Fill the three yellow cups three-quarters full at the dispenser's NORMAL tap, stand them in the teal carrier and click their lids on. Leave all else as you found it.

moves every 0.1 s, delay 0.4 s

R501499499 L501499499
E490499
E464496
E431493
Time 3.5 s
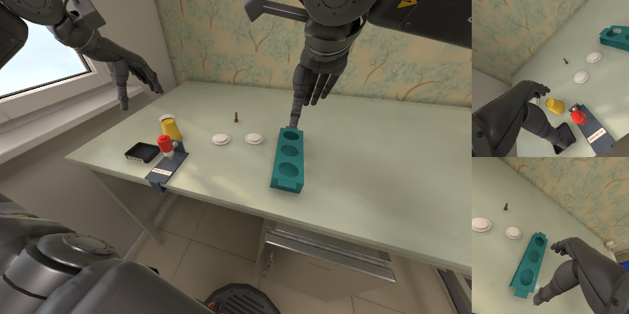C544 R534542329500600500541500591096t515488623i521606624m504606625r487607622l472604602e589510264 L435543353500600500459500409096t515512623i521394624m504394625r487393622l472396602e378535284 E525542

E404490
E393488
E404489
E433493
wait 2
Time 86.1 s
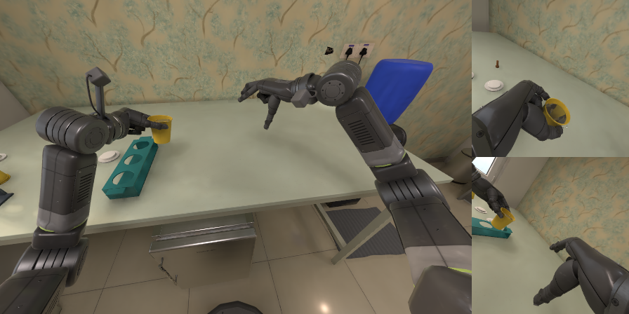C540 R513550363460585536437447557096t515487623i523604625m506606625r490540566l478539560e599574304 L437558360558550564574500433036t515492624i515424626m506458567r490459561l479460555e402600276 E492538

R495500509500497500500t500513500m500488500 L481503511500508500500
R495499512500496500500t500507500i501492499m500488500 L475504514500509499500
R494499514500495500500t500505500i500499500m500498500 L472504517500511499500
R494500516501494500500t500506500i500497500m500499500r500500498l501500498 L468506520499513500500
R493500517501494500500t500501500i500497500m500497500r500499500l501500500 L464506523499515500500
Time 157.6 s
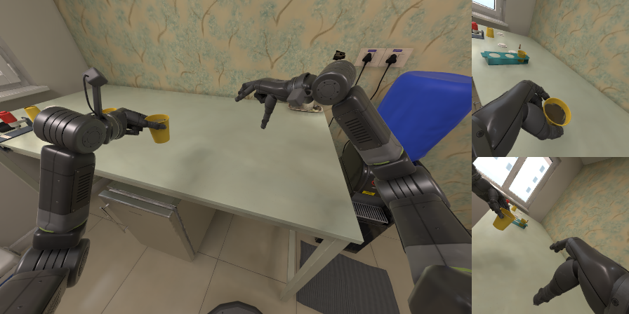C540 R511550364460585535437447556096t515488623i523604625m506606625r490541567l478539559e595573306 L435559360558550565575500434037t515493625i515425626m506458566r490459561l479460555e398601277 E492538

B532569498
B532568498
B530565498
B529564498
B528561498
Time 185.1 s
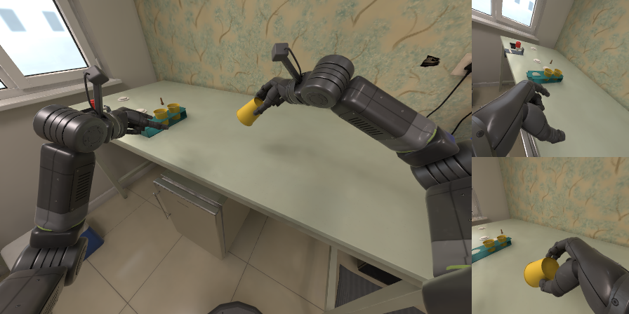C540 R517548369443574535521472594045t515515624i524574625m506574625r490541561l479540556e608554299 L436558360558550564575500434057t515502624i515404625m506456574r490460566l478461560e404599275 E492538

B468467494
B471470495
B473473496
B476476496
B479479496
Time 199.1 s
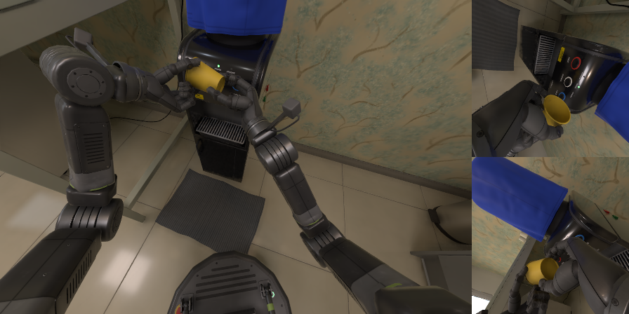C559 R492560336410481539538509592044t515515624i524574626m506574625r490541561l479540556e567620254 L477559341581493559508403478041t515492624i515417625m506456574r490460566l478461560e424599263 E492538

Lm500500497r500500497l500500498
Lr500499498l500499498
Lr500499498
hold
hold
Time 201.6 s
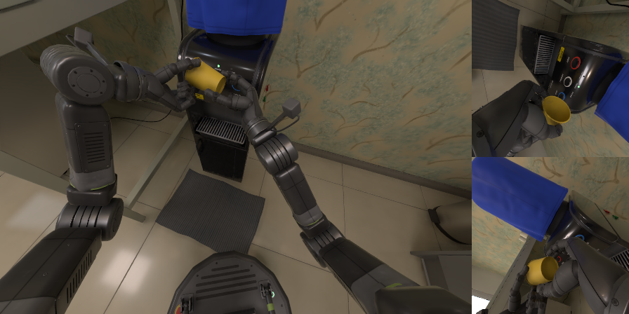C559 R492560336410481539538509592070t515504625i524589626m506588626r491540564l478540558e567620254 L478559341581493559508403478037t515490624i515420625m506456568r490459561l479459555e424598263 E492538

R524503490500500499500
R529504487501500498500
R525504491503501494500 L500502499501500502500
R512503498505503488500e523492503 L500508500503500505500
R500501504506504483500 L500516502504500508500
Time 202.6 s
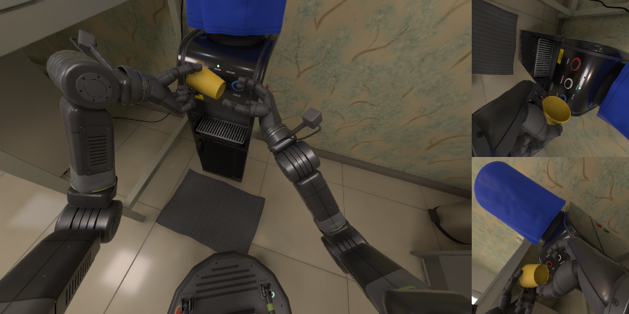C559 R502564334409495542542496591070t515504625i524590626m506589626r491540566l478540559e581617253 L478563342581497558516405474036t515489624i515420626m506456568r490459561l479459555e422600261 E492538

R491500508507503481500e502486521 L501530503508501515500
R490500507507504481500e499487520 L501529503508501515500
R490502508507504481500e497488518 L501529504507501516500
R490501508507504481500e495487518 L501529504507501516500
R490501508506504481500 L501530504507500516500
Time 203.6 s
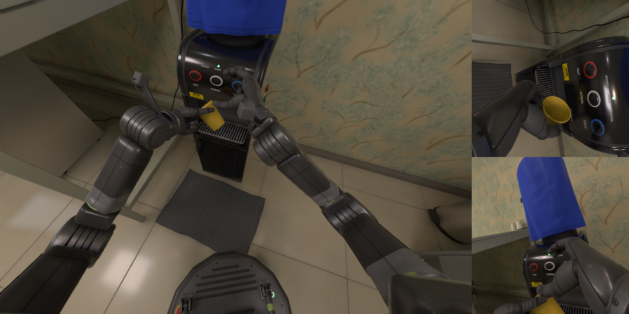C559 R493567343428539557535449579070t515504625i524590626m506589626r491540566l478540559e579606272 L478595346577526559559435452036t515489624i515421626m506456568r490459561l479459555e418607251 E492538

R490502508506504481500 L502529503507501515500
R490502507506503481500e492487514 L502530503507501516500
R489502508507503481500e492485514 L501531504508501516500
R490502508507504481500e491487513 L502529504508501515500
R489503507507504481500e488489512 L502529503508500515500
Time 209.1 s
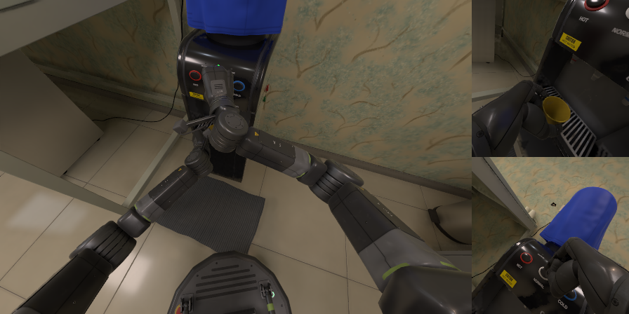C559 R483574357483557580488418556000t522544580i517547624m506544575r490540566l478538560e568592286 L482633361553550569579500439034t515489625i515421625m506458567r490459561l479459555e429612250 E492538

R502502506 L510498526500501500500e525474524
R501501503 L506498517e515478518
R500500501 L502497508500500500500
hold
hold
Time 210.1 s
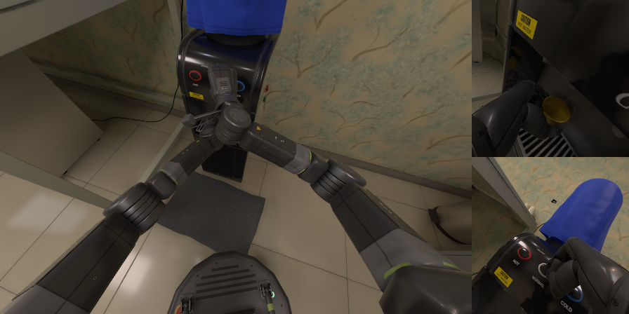C559 R485577365483557580488418556000t522544580i517547624m506544575r490540566l478538560e569592286 L489633384553550569579500439034t515489625i515421625m506458567r490459561l479459555e446597268 E492538

R499498499 L500498498
hold
hold
hold
R501501504
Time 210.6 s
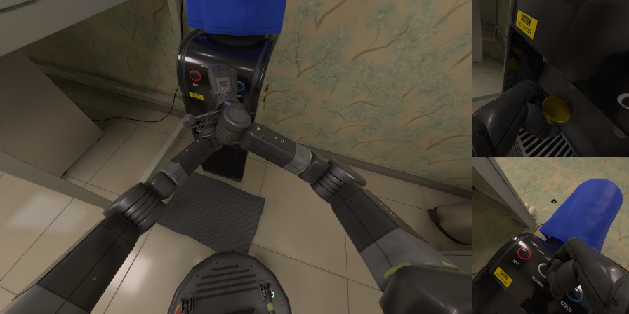C559 R485577365483557580488418556000t522544580i517547624m506544575r490540566l478538560e569592286 L489633385553550569579500439034t515489625i515421625m506458567r490459561l479459555e446597268 E492538

R503503509
R504504511e502496502
R504503510
R503502507
R503502506
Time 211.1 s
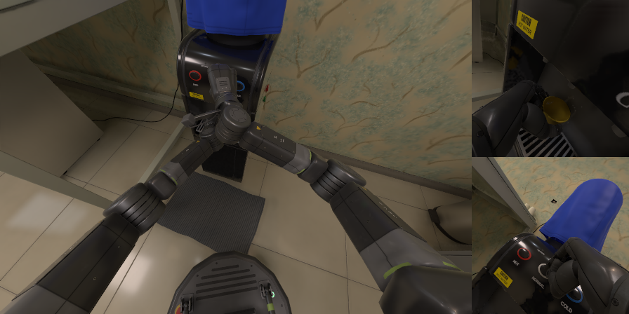C559 R486577366483557580488418556000t522544580i517547624m506544575r490540566l478538560e569592286 L489633384553550569579500439034t515489625i515421625m506458567r490459561l479459555e446597268 E492538

hold
hold
hold
Ri499504501
Ri499505502
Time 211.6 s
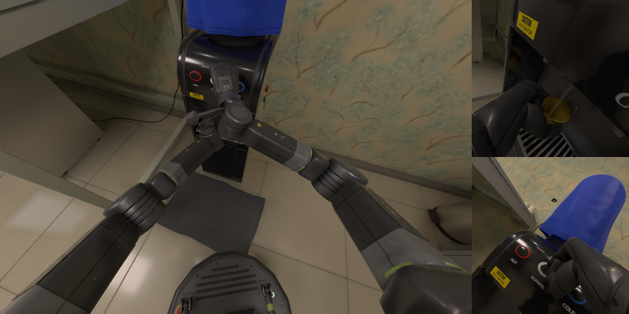C559 R486578370482557580488418556000t522544580i518544623m506544575r490540566l478538560e569591287 L489633385553550569579500439034t515489625i515421625m506458567r490459561l479459555e447597269 E492538

hold
hold
Ri499506502
hold
Ri499507502
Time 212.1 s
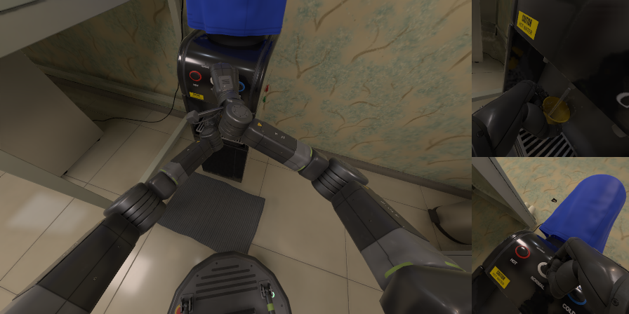C559 R486578370482557580488418556000t521543580i518544623m506544575r490540566l478538560e569591287 L489633385553550569579500439034t515489625i515421625m506458567r490459561l479459555e447597269 E492538

hold
Ri499508502
R502502503
hold
Ri498509503
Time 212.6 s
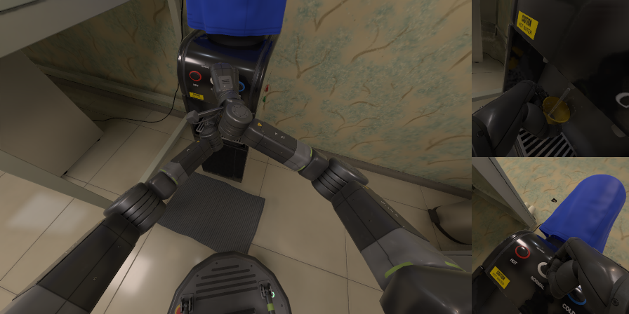C559 R486578370482557580488418556000t521543580i518544623m506544575r490540566l478538560e569591287 L489633385553550569579500439034t515489625i515421625m506458567r490459561l479459555e447597269 E492538

hold
Ri498510503
Ri498512503
Ri498513503
hold
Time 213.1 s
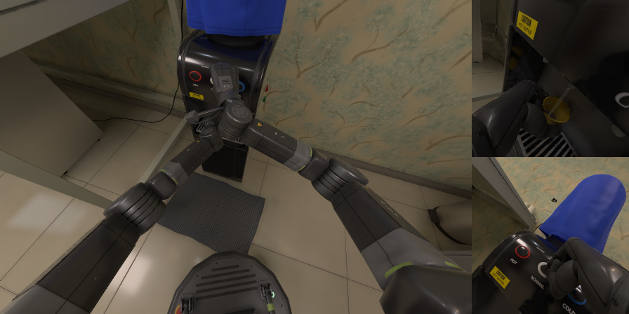C559 R486578370482557580488418556000t521543580i518545623m506544575r490540566l478538560e569591287 L489633385553550569579500439034t515489625i515421625m506458567r490459561l479459555e447597269 E492538

Ri498512503
hold
Ri498513503
hold
hold
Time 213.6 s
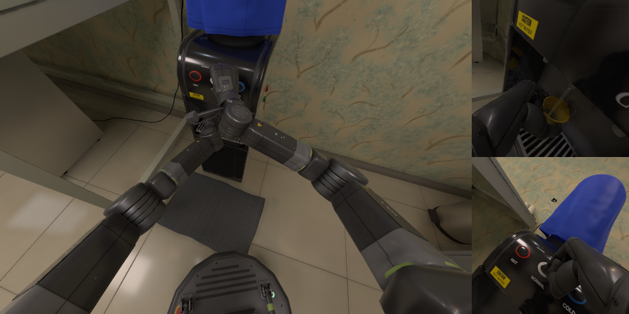C559 R486578370482557580488418556000t521544580i518545624m506544575r490540566l478538560e569591287 L489633385553550569579500439034t515489625i515421625m506458567r490459561l479459555e447597269 E492538

Ri498514503
hold
hold
Ri497515504
hold
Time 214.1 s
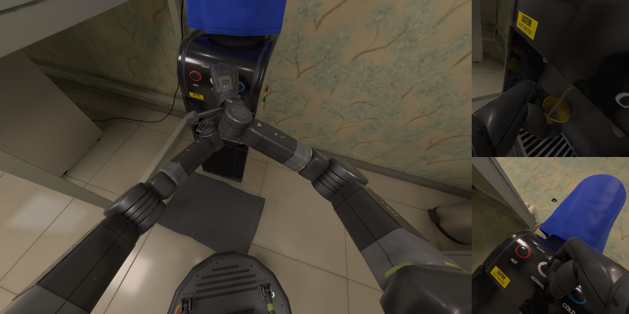C559 R486578370482557580488418556000t521544580i518545624m506544575r490540566l478538560e569591287 L489633385553550569579500439034t515489625i515421625m506458567r490459561l479459555e447597269 E492538

Ri497516504
hold
Ri497516504
hold
Ri497517504
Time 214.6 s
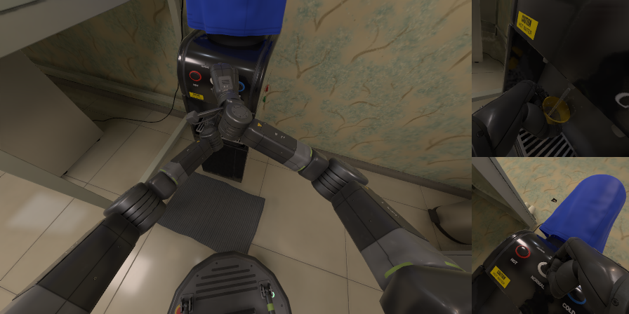C559 R486578370482557580488418556000t521544580i518546624m506544575r490540566l478538560e569591287 L489633385553550569579500439034t515489625i515421625m506458567r490459561l479459555e447597269 E492538

hold
hold
Ri497515504
Ri497516504
hold
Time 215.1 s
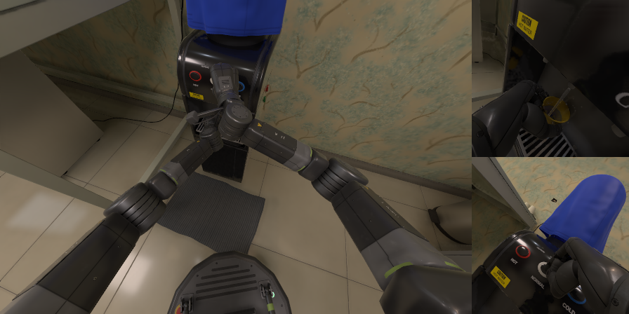C559 R486578369482557580488418556000t522544580i517546624m506544575r490540566l478538560e569591287 L489633385553550569579500439034t515489625i515421625m506458567r490459561l479459555e447597269 E492538

Ri498514503
hold
Ri497516504
Ri497517504
hold
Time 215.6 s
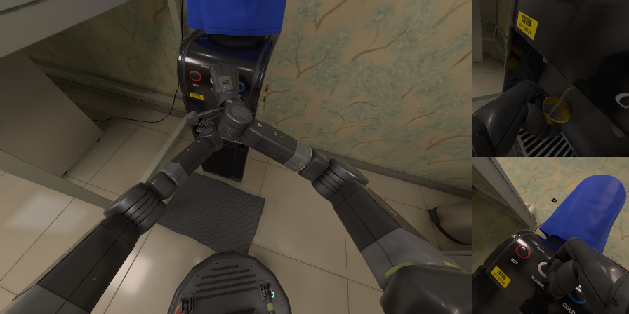C559 R486578369482557580488418556000t522544580i517547624m506544575r490540566l478538560e569591287 L489633385553550569579500439034t515489625i515421625m506458567r490459561l479459555e447597269 E492538

Ri497518504
Ri497516504
Ri497515504
hold
hold
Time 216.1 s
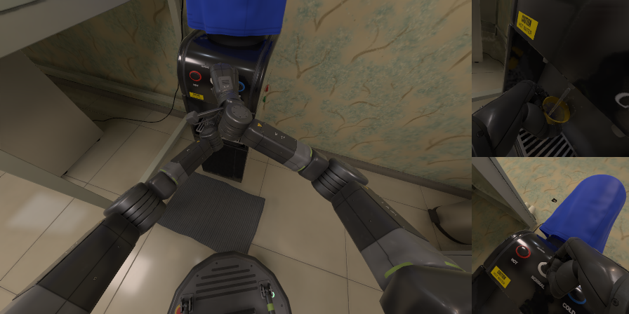C559 R486578369482557580488418556000t522544580i517547624m506544575r490540566l478538560e569591287 L489633385553550569579500439034t515489625i515421625m506458567r490459561l479459555e447597269 E492538

Ri497516504
R502501504i497517504
R501499499
R499497493i497518504
R497494490i497517503
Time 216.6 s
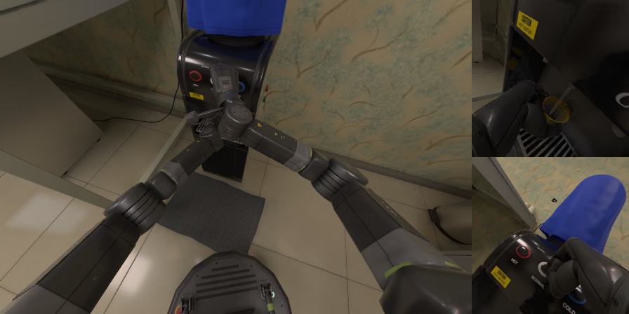C559 R486578369482557580488418556000t522544580i517547624m506544575r490540566l478538560e569591287 L489633385553550569579500439034t514489625i515421625m506458567r490459561l479459555e447597269 E492538

R496494488i499506501
R497495491i501495499
R499497494i502489498
Ri502487497
hold
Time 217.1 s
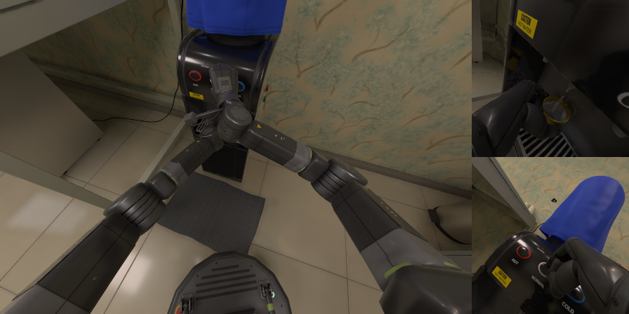C559 R486577366483557580488418556000t522544580i515562628m506544575r490540566l478538560e569591286 L489633384553550568579500439034t514489625i515421625m506458567r490459561l479459555e446597268 E492538

Ri501495499
R499498497 L499498496
R498497493 L497498492
R496495489 L495498487
R494493485 L493498481
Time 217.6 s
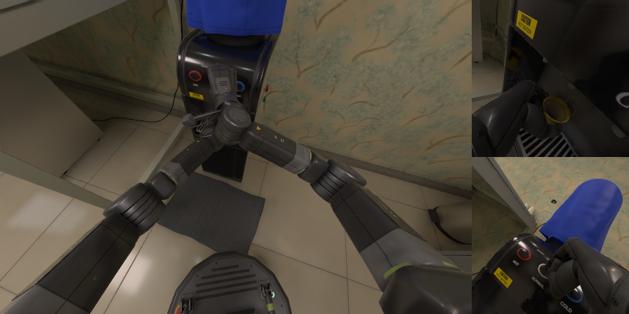C559 R485577365483557580488418556000t522544580i517549625m506544575r490540566l478538560e569592286 L489633384553550569579500439034t514489625i515421625m506458567r490459561l479459555e446597268 E492538

R494492482e498499502 L492499475
R495490479499499499500 L490499470
R499487479498498499500 L488498465500500500500e471516479
R503484478498496499500 L487497460e468514476
R508482480497495498500 L485494457e467513474
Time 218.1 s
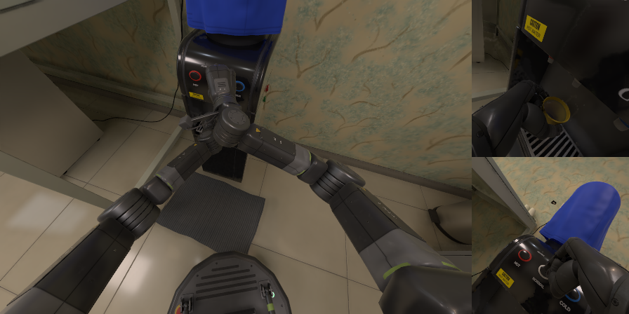C559 R484575360483557580488418556000t522544580i518547624m506544575r490540566l478538560e568592286 L487633379553550569579500439034t514489625i515421625m506458567r490459561l479459555e439603263 E492538

R512482483496494498500 L484490457e468511474
R515481486496493498500 L483483461e469506477
R517482487495492498500 L482477465
R518480487495492497500 L482471469500501500500
R517481486495492497500 L482464473
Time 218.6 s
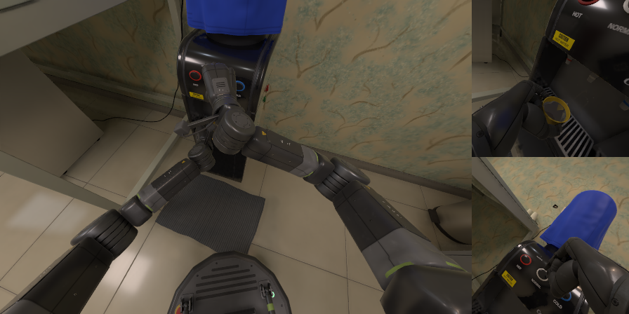C559 R485568350479560577483420558000t522544580i518547624m506544575r490540566l478538560e573589288 L481632360553550569579500439034t514489625i515421625m506458567r490459561l479459555e424610251 E492538

R517481486496492497500 L481458477500501500500e471488493
R516481487496492498500 L480452480500501500500e472483498
R517480487496492498500 L480448483e473480501
R516481486495492497500 L481448484500502500500e476480503
R517481486495493497500 L481447485e476479504
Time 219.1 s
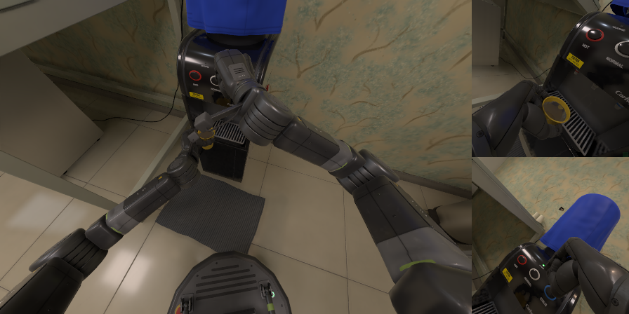C559 R493560344472567569472426561000t522544580i518547624m506544575r490540566l478538560e585581288 L473619344553550568579500438034t514489625i515421625m506458567r490459561l479459555e409609243 E492538

R517481487495493497500 L480447484e477478504
R516481487496492498500 L481447484501501500500e479476505
R516481486496492498500 L481447484501502500500e480475504
R517481486495492498500 L481447484e481474505
R517480487495492497500 L481447484500501500500e483472505
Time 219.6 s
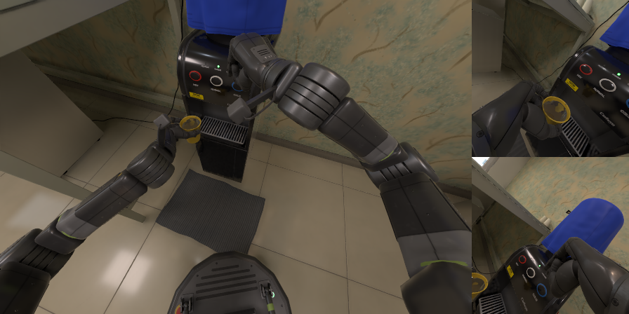C559 R501551337467574559460432562000t522544580i518547624m506544575r490540566l478538560e596571287 L463595336555550567578500437034t514489625i515421625m506458567r490459561l479459555e397598244 E492538

R516481487495492497500 L481447484500501500500
R516481487496492497500 L480446484500502500500
R516482486496493498500 L482451485
R515482487496493498500 L483455486500501500500
R513485489496494498500 L486462488e490476503
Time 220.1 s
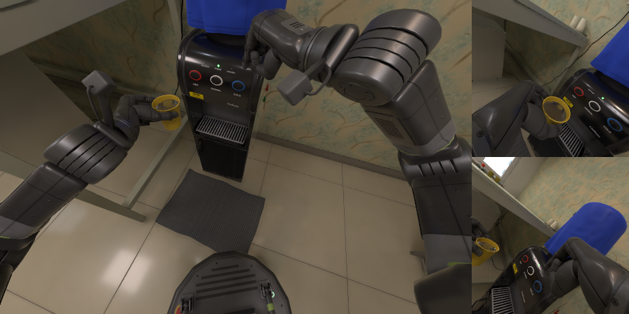C559 R509543331463579549449439561000t522544580i518547624m506544575r490540566l478538560e606561283 L454569328556550566576500435034t514489625i515421625m506458567r490459561l479459555e387585246 E492538

R511488491496495498500 L488467490500501500500
R508490493497496499500 L491473492
R506491494498497499500 L493480494
R504495496499498499500 L496487496
hold
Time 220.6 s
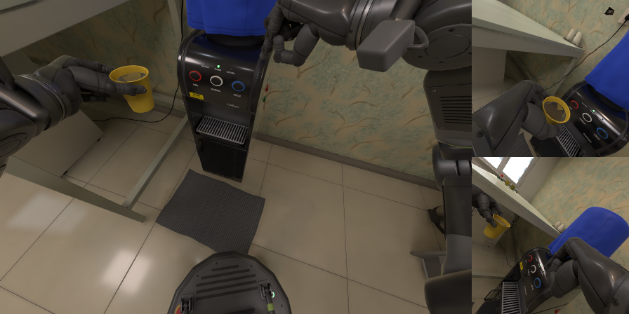C559 R516535325461583540441444558000t522544580i518547624m506544575r490540566l478538560e611556280 L446549322557550565575500434034t514489625i515421625m506458567r490459561l479459555e383575247 E492538

hold
hold
R500498499
hold
hold
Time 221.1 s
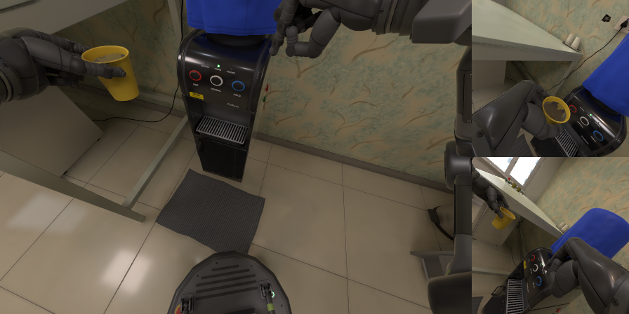C559 R518532323461585535437447557000t522544580i518547624m506544575r490540566l478538560e612554279 L443540319558550564574500433034t514489625i515421625m506458567r490459561l479459555e381570248 E492538

L500499499
hold
L500499499
hold
hold
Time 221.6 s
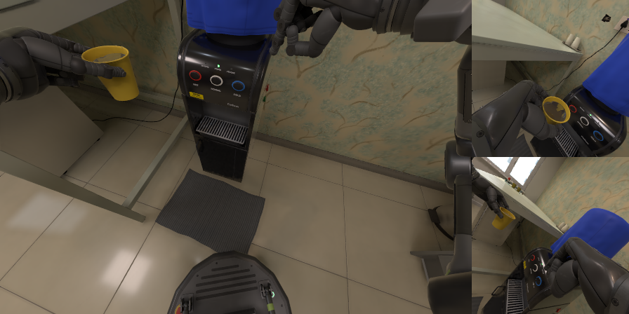C559 R518532323461585535437447557000t522544580i518547624m506544575r490540566l478538560e612554279 L443541319558550565574500433034t514489625i515421625m506458567r490459561l479459555e381570248 E492538

L500498499
R500495498 L500494498
R500489497501500500500e499493497 L500488497501500500500e506497500
R501482497e498487494 L501482497e509493497
R501477496e498481491 L501476497e511488493
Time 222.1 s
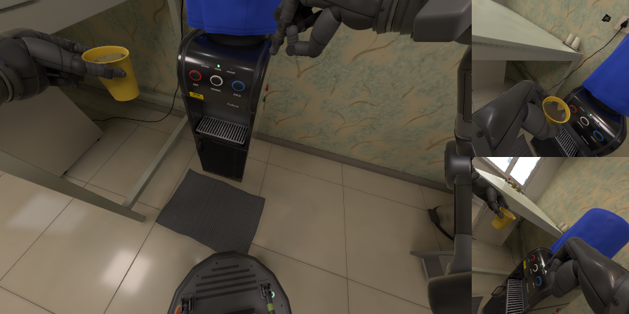C559 R518532323461585535437447557000t522544580i518547624m506544575r490540566l478538560e612554279 L443541319558550565574500433034t514489625i515421625m506458567r490459561l479459555e381570247 E492538

R501476497500500500500e497479491 L500475497e510484492
R500472499e496476492 L500472499e510481494
R500470500e495475494 L500470499e510479495
R500471499501500500500e495475493 L500471499501500500500e510478495
R500474499e497477492 L500473499e508479493
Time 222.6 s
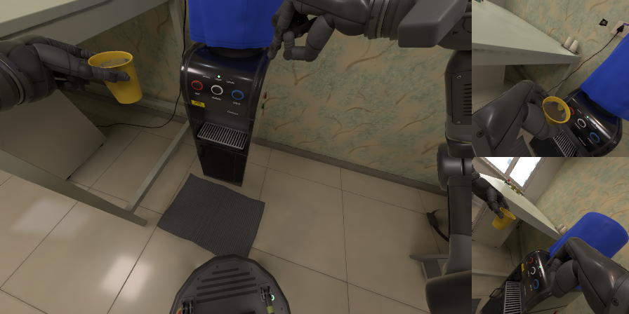C556 R518534327461585536437447556000t522544580i518547624m506544575r490540566l478538560e610556282 L442542324558549565574501433034t514489625i515421625m506458567r490459561l479459555e384574251 E492538

R500476498e498477492 L500476499e508480493
R500478499e498478492 L500478499e507480493
R500480500e498479492 L500479499e507481493
R500478500e497479493 L500477499e507480494
R500477499500500500500e497478493 L500477499e507479494
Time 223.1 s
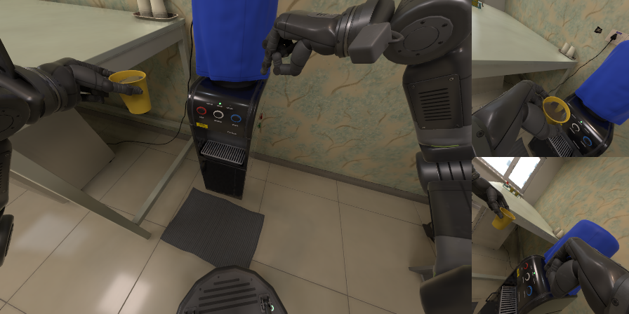C551 R516537337460584537437446556000t522544580i518547624m506544575r490540566l478538560e607560289 L441545334557549566575501433034t514489625i515421625m506458567r490459561l479459555e387580258 E492538

R500476499e497478494 L500477499e507479495
R500478499e497479494 L500477499e507480495
R500479499e497479494 L500478500e507480495
R500480499e498479494 L500479500e506480495
R500478499e497479495 L500479499499500500500e507481496
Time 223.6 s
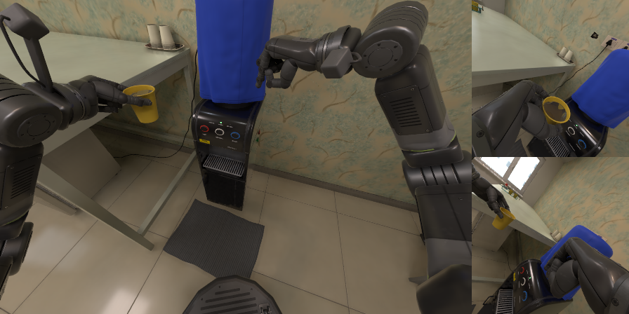C547 R515541346461584536437446556000t522544580i518547624m506544575r490540566l478538560e604564294 L439549342557549566575501434034t514489625i515421625m506458567r490459561l479459555e389585263 E492538

R500479500e497479495 L500479499e507481496
R500478500499500500500e497479495 L500478499e507481496
R500478500e497478496 L500477499e507480497
R500477499e497478496 L500477500e507480497
R500478499e497479496 L500478500e507481497
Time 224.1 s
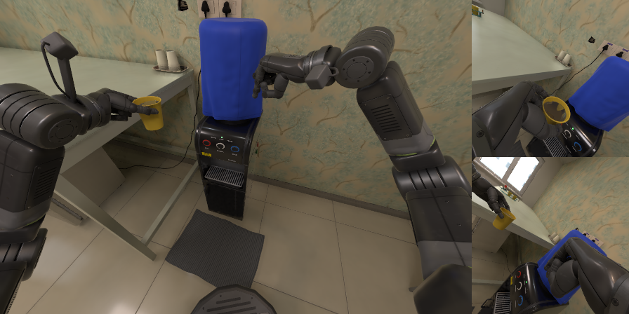C544 R513544353460584536437446556000t522544580i518547624m506544575r490540566l478538560e602566298 L438552349557550565575501434034t514489625i515421625m506458567r490459561l479459555e391589268 E492538

R500478500e497479496 L500477500e508481498
R500477500e497479497 L499477499e509481499
R500478500e497480497 L500478499e509482499
R500481499e497482497 L500481499e509484498
R500484499e498484496 L500484499e509487497
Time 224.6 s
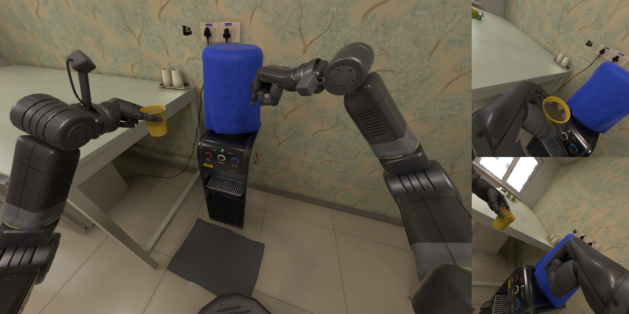C542 R513546359460585535436447556000t522544580i518547624m506544575r490540566l478538560e600569302 L437555355557550565575501434034t514489625i515421625m506458567r490459561l479459555e394592272 E492538

R500490499e498490498 L500489499e510493499
R500495500e497496500 L500495499499500500500e509499501
Le506502502
R500498499
R500497498500500500500
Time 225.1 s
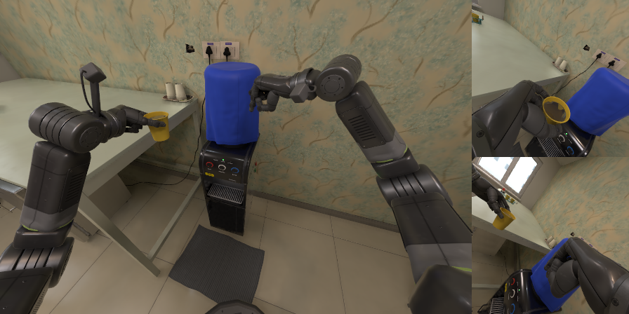C540 R512550363461585535437447556000t522544580i518547624m506544575r490540566l478538560e598572304 L437558359557550565575501434034t514489625i515421625m506458567r490459561l479459555e398597274 E492538

hold
hold
L500498499
R500499499t499501505i499507502m500499502
Rt498496523i499521504m499502517
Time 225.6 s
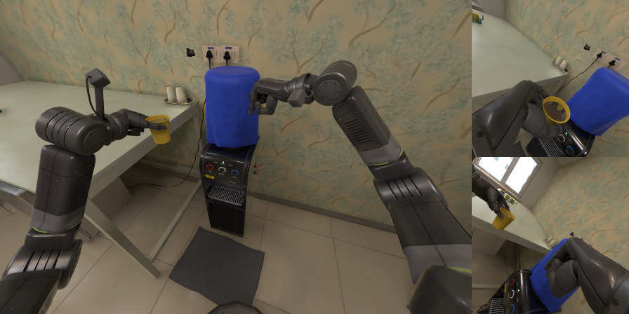C540 R512550364461585535436447556000t522544580i518547624m506544575r490540566l478538560e598573304 L437559360557550565575500434034t514489625i515421625m506458567r490459561l479459555e399599275 E492538

Rt496475541i502544504m499519539
Rt495452538i503547500m500552546l501501500
Rt496449521i505537498m501555534
Rt498467505i505522496m501543513
Rt499485498i504511497m501521501
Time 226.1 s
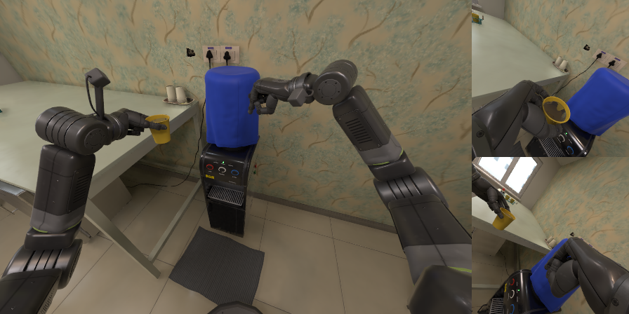C540 R512550364461585535436447556000t520543594i517556627m505543584r490540566l478538560e598574305 L437559360557550565575500434034t514489625i515421625m506458567r490459561l479459555e399599275 E492538

Rt499494499
hold
hold
B501503500
B502508500
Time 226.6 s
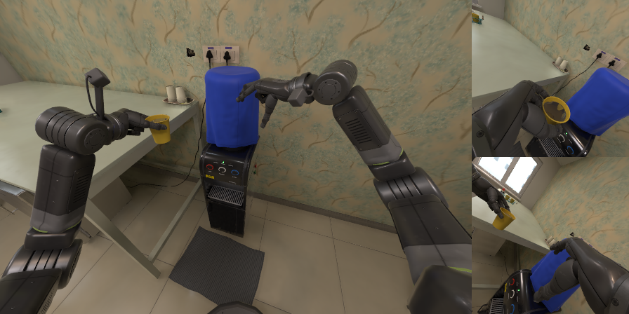C540 R512550364461585535436447556096t515490624i523603625m506604626r490540566l478539560e598574305 L437559360557550565575500434034t514489625i515421625m506458567r490459561l479459555e399599275 E492538

B503515500
B505522500
B507528499
B508534499
B509539500
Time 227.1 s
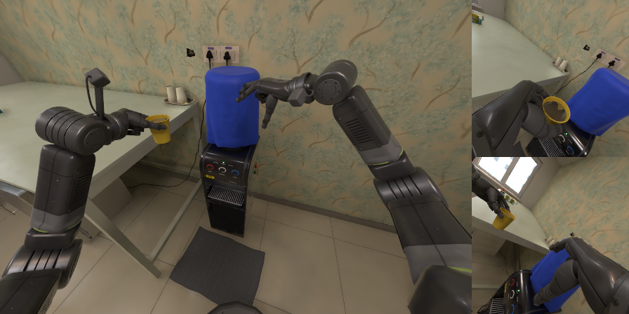C540 R512550364460585535437447556096t515488623i524602625m506606626r490540566l478539560e596574305 L436559360557551565575500434034t514489625i515421625m506458567r490459561l479459555e397599275 E492538

B510544500
B512549499
B513553499
B514557499
B514561499
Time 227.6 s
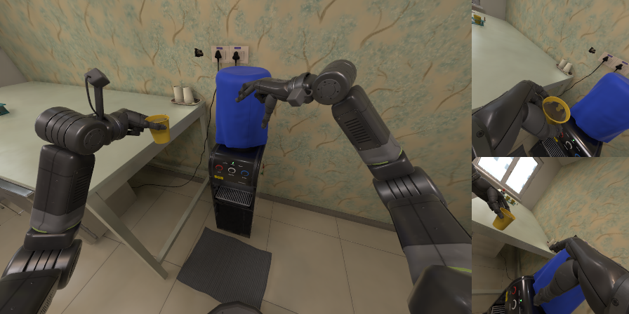C540 R512550364460585535437447556096t515488623i524602625m506606626r490540566l478539560e595573305 L436559360557550565575500434034t514489625i515421625m506458567r490459561l479459555e396599275 E492538

B515563499
B516566500
B517569500
B517572499
B517572499
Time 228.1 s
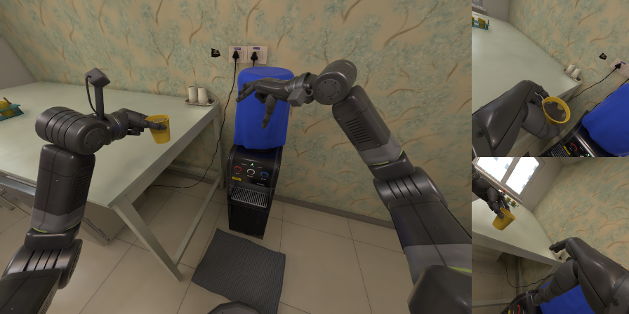C540 R512550364460585535436447556096t515488623i524602625m506606626r490540566l478539560e594574305 L436559360557550565575500434034t514489625i515421625m506458567r490459561l479459555e395599275 E492538

B517571499
B517572499
B517571499
B517570499
B517570499
